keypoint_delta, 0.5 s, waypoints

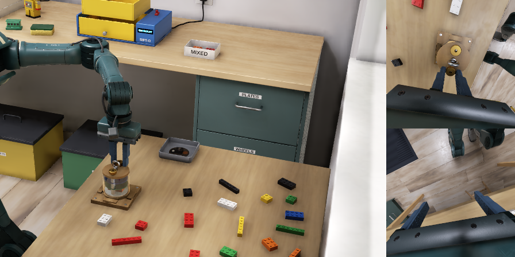R -515 781 1093, 0 100 0, 43 0 90, 110. L -166 842 1399, 0 100 1, -96 0 29, 24. Base. Camera 946, 2 46 89, 100 -5 0

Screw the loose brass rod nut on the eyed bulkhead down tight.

L499500500498499476499499525 B500500500
